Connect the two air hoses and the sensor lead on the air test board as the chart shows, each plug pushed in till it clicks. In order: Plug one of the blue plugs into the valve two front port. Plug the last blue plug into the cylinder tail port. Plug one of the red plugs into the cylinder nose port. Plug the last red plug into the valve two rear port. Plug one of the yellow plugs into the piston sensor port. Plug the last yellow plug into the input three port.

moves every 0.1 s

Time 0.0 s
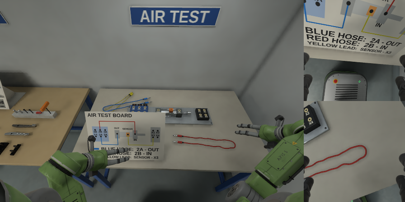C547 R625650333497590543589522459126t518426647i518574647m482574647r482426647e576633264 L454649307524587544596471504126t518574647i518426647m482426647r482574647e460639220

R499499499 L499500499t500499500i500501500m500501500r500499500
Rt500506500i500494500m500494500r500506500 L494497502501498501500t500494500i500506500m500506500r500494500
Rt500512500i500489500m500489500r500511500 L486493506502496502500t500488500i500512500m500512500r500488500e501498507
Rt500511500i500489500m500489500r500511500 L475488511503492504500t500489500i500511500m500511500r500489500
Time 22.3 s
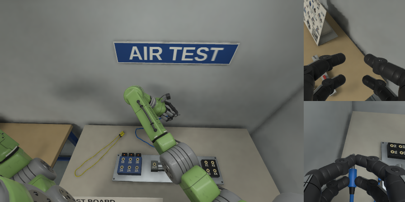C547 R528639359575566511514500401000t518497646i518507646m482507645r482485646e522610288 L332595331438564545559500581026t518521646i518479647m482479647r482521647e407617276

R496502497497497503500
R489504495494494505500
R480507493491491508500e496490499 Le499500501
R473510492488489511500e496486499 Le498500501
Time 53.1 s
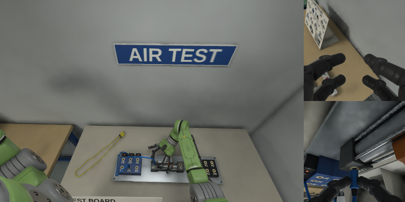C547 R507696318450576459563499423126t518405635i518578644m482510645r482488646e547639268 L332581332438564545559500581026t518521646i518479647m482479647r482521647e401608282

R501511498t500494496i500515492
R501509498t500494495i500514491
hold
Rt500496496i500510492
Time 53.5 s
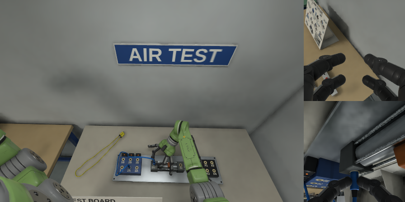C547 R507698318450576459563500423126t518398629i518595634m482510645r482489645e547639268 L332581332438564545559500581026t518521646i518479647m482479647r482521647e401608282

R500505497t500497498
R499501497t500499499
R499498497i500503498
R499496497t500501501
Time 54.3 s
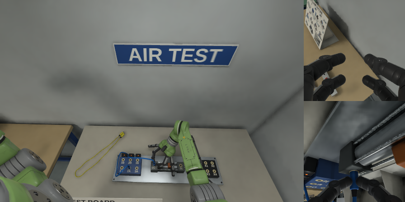C547 R507697317452577459563499423126t518397629i518604628m482509645r482489645e547639265 L332581331438565545559500581026t518521646i518479647m482479647r482521647e401608280

Rm500485492r500515493
Rm500506499r500494499
Rr500494499
Rm500506499r500494499
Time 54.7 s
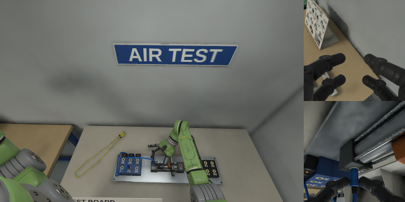C547 R507696317451577459563499423126t518397629i518604628m482514644r482484644e547639266 L332581331438564545559500581026t518521646i518479647m482479647r482521647e401608280

Rm500506499r500493499
Rm500510501r500490501
Rm500512502r500490502
hold
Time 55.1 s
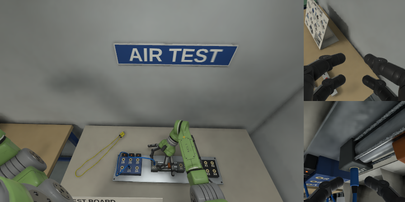C547 R507696317451577459563499423126t518397629i518604628m482525645r482474646e548639266 L332581332438565545559500581026t518521646i518479647m482479647r482521647e401608281

Rm500505502r500497501
Rr500499501
hold
Rt500501501
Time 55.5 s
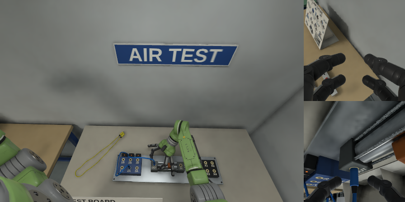C547 R507696317451577459563499423126t518397629i518604628m482528647r482472647e547639266 L332581332438564545559500581026t518521646i518479647m482479647r482521647e401608281

R502498500t500521514i500470518
R505491503t500537518i500462519 L502499499
R510481507t500535513i500465513
R515469512501499500500t500522505i500480504
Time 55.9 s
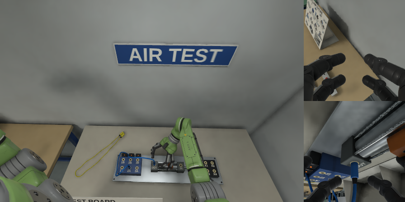C547 R510691319451577459563500423116t518435646i518566646m482528647r482472647e548638267 L332581332438564545559500581026t518521646i518479647m482479647r482521647e401608281

R517461515504497500500t500514501i500487501
R511462518511492501500t500513500i500502500
R503468519517487502500t500515500
R497475518520483501500t500515500
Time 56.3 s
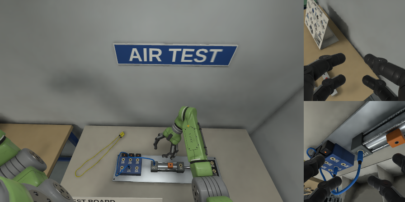C547 R513677327454583468573514433096t518452647i518565647m482528647r482472647e548632271 L332581332438564545559500581026t518521646i518479647m482479647r482521647e401608281

R495478517521483500500t500514500
R494480516522483500500t500511500
R494482515521482500500t500512500
R494483514521482498500t500503499i500493501m500495499r500505499
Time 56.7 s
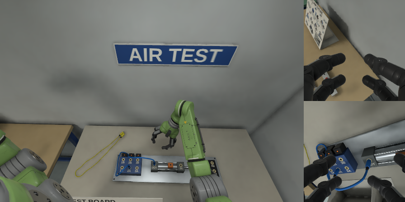C547 R510669335461591484587530461082t518468647i518565647m482528647r482472647e546630271 L332581332438564545559500581026t518521646i518479647m482479647r482521647e401608281

R494482514521482497500t500510497i500477502m500482495r500518495
R495483513521482497500t500504500i500496500m500501500r500499500
R496485512520483496500i500498499
R498486511520483495500i500498498
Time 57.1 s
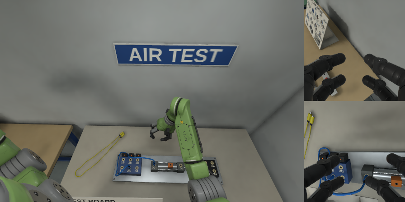C547 R508662341468595503595532494067t518472646i518555647m482525646r482474646e545630269 L332581332438564545559500581026t518521646i518479647m482479647r482521647e401608281

R501488510519482494500i500491499
R506491508519482494500i500489500
R513494507519483493500i500488500
R521498505518484492500i500488500
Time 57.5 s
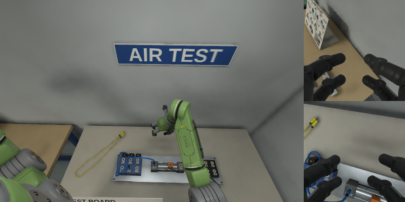C547 R511659346474594521594520526053t518472647i518542647m482528646r482472647e545631265 L332581332438565545559500581026t518521646i518479647m482479647r482521647e401608281

R527503503517485492500i500488500
R529506501514487492500i500488500
R527507500511490493500t500509498i500489498m500487497r500513497
R520506499508493495500t500499500i500495500m500501500r500499500
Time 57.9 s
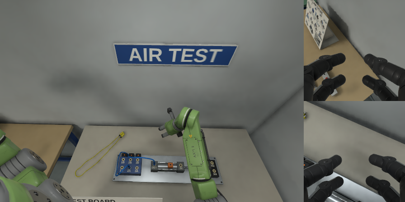C547 R522662347479591535589504545035t518477646i518528646m482522645r482478645e548634257 L332581332438564545559500581026t518521646i518479647m482479647r482521647e401608281

R513504499505495497500t500497500m500503500r500497500
R507501499503498498500m500506501r500494501
hold
hold
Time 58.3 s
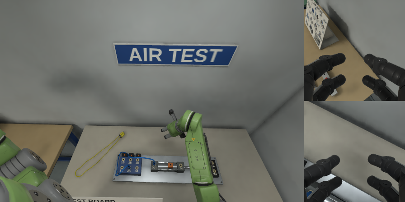C547 R525662347480590538588500548040t518472646i518528647m482527646r482473646e549635253 L332581332438565545559500581026t518521646i518479647m482479647r482521647e401608281

R501500499500500500500
B500499499
B499495494
B497488484
R503499499 B494479472
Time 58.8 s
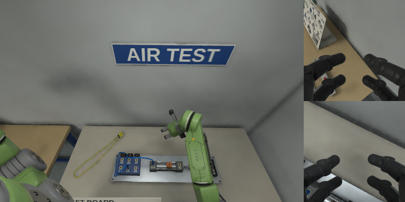C547 R526662347480591537588499548040t518472646i518528647m482527646r482472646e550635253 L333582332439565545559500581026t518521646i518479647m482479647r482521647e403608281

B492470460
B489462450
B487455441
B485450434
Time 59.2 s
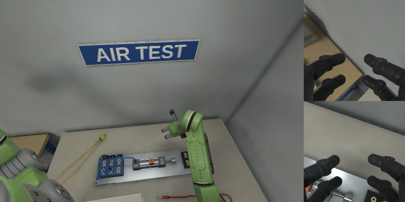C547 R526662347480591537588500548040t518472646i518528647m482527646r482472646e550635253 L333581331439565545559500581026t518521646i518479647m482479647r482521647e403608280

B483446427
B481443422
B481441420
B481440419
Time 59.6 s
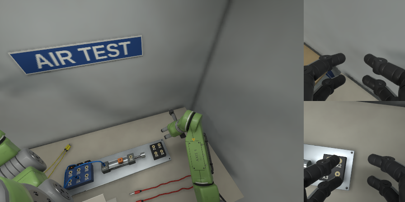C547 R525662347480591537588500548040t518472646i518528647m482527646r482472646e549635252 L332581331438565545559500581026t518521646i518479647m482479647r482521647e401608280

B481441420
B481442422
B483446427
B485451434
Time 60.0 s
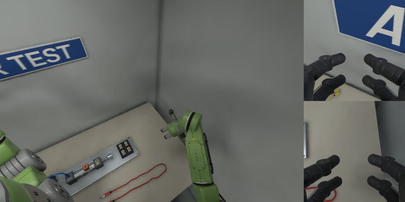C547 R524662347480591537588500548040t518472646i518528647m482527646r482472646e547635253 L332581331438564545559500581026t518521646i518479647m482479647r482521647e400608280

B487456441
B489463451
B492471461
B494480473
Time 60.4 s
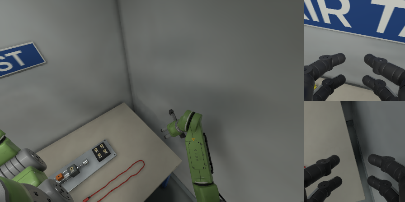C547 R524662348479590537588500548040t518472646i518528647m482527646r482472646e547635254 L332581332438564545559500581026t518521646i518479647m482479647r482521647e399608281

B497489485
hold
hold
hold
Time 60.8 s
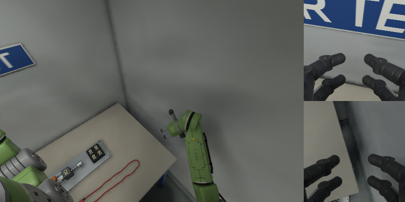C547 R524662348480590537588500548040t518472646i518528647m482527646r482472646e548635254 L332581332438564545559500581026t518521646i518479647m482479647r482521647e400608281

hold
hold
hold
hold
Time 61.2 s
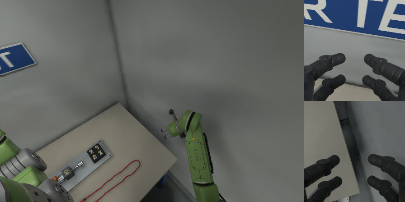C547 R525662347480591537588500548040t518472646i518528647m482527646r482472646e549635253 L332581332438564545559500581026t518521646i518479647m482479647r482521647e401608281

hold
hold
L507507500500498500500
L518515500500495501500
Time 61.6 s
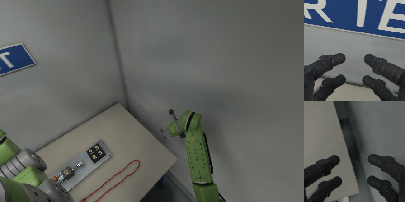C547 R525662348480591537588500548040t518472646i518528647m482527646r482472646e549635254 L333582332438565545558500581026t518521646i518479647m482479647r482521647e402609281

L531524501500491502500
L540530503500489502500
L545536504500488502500
L545538503499487502500
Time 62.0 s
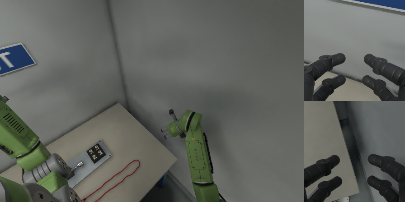C547 R525662348480591537588500548040t518472646i518528647m482527646r482472646e548635254 L347595333431562536546501589026t518521646i518479647m482479647r482521647e418621281

L544540502499486501500
L543539502500486501500
L543540501500486502500
L543540499499486502500
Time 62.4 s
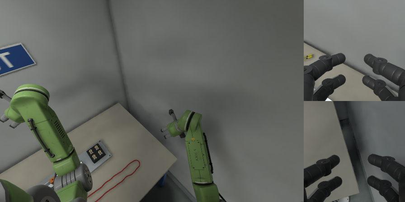C547 R525662348480591537588500548040t518472646i518528647m482527646r482472646e548635254 L365611334423561521528502596026t518521646i518479647m482479647r482521647e435632276

L542542497499486502500
L541542495500486502500
L540543492500486502500
L537543488500486501500
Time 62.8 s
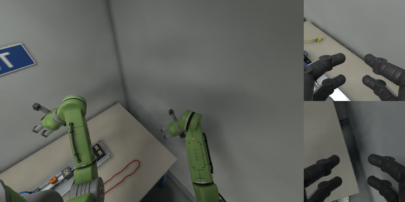C547 R524662348480591537588500548040t518472646i518528647m482527646r482472646e548635254 L382628332419558506509502600026t518521646i518479647m482479647r482521647e446639268

L534544482499485501500
L530544478499485501500
L527544473500485502500
L524543469500485502500
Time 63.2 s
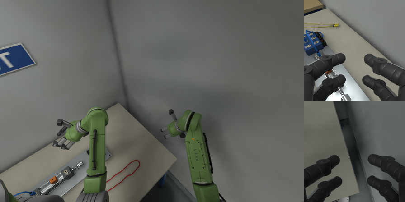C547 R525662348480591537588500548040t518472646i518528647m482527646r482472646e548635254 L395647323418556489488502599026t518521646i518479647m482479647r482521647e450642259

L521542466499485501500
L519542464499486501500
L517542462500486501500
L515541460500486501500
